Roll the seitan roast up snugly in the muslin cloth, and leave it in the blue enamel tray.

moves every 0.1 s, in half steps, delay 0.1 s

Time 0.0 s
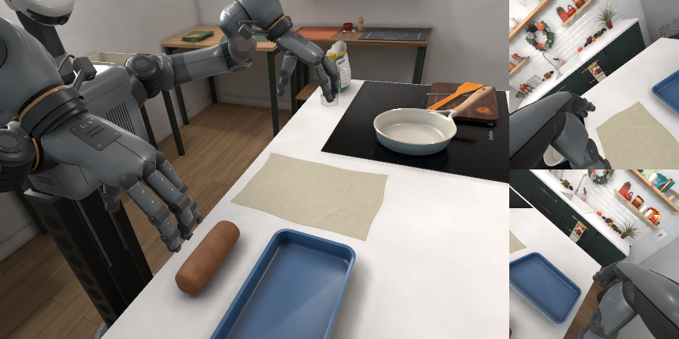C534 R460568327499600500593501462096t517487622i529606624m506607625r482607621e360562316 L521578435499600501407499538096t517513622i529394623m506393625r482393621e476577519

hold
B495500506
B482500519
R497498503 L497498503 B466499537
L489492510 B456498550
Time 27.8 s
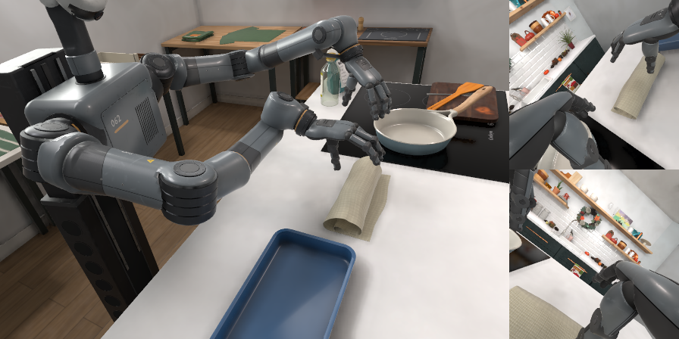C534 R548617420544586476576450459095t517491623i529602625m506603624r482603621e463587361 L564610473500600500441500581096t517513622i529394624m506393625r482393621e477590533

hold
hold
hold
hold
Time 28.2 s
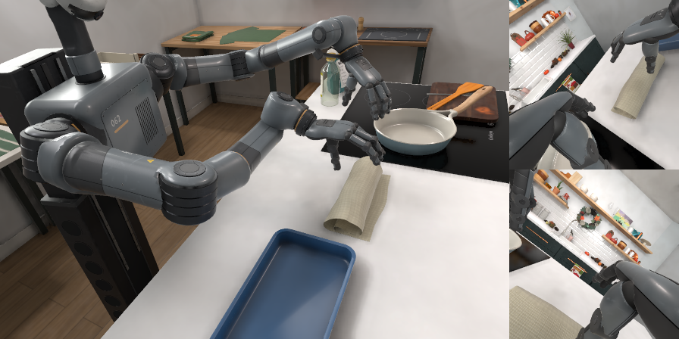C534 R548617420544586476576450459095t517491623i529602625m506603624r482603621e463587361 L564610473500600500441500581096t517513622i529394624m506393625r482393621e477590533

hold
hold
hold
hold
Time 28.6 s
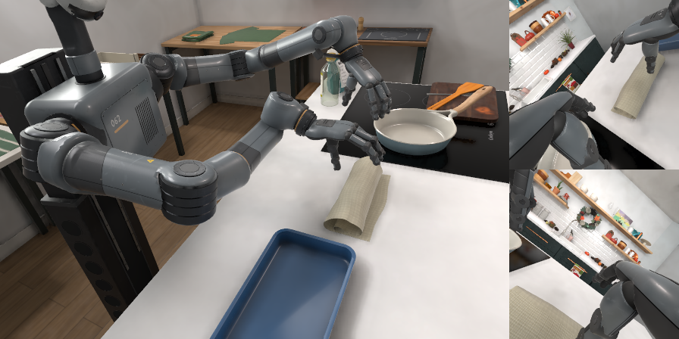C534 R548617420544586476576450459095t517491623i529602625m506603624r482603621e463587361 L564610473500600500441500581096t517513622i529394624m506393625r482393621e477590533

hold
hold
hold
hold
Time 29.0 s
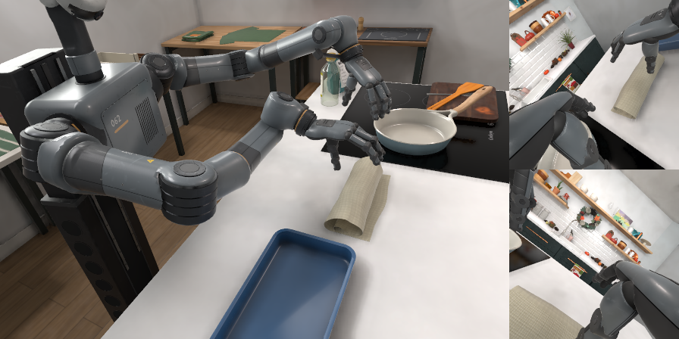C534 R548617420544586476576450459095t517491623i529602625m506603624r482603621e463587361 L564610473500600500441500581096t517513622i529394624m506393625r482393621e477590533

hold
R498518500
R496540499502502500500
R493564497
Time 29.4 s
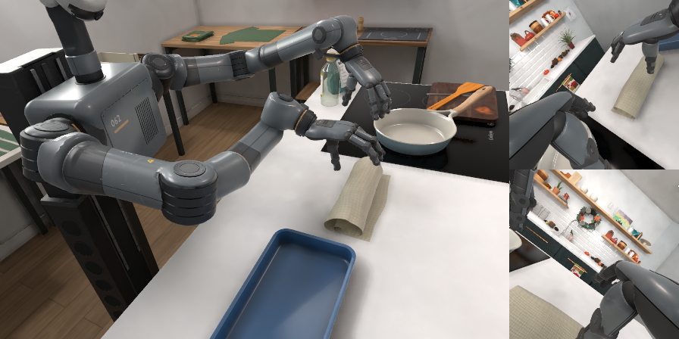C534 R548620420544586476576450459095t517491623i529602625m506603624r482603621e463589362 L564610473500600500441500581096t517513622i529394624m506393625r482393621e477590533

R493576497500502502500
R503570491e497524507
R516548487500502500500
R524510484
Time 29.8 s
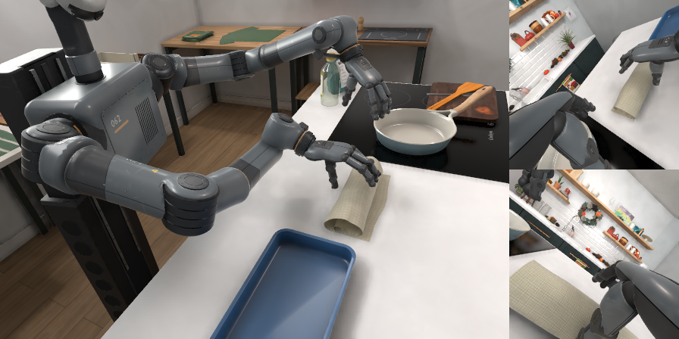C534 R548634418543587476576450458095t517491623i529602625m506603624r482603621e462594363 L564610473500600500441500581096t517513622i529394624m506393625r482393621e477590533

R528476483
R531460480
R535460480
R539464479
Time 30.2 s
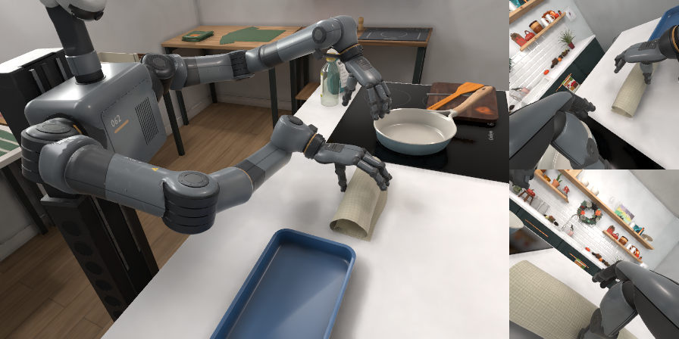C534 R554630414543587476576450457096t517490623i529602625m506603624r482603621e462591362 L564610473500600500441500581096t517513622i529394624m506393625r482393621e477590533

R541468477e507476503
R542474474
R544476474
R546482474
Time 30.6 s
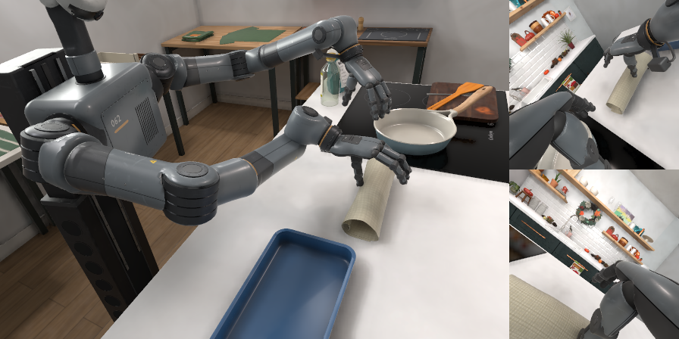C534 R564624410543587476576451457096t517490623i529602625m506603624r482603621e464587363 L564610473500600500441500581096t517513622i529394624m506393625r482393621e477590533

R548486473
R546490474
R546494474
R548498473
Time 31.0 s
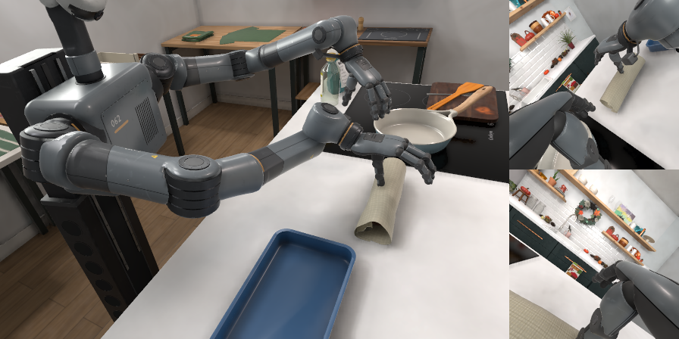C534 R574621404543587476576451457095t517491623i529602625m506603624r482603621e465586367 L564610473500600500441500581096t517513622i529394624m506393625r482393621e477590533

R546500474e506494525
R535484480502500500500e507484519
R520468488503500504500
R498476500509500515500
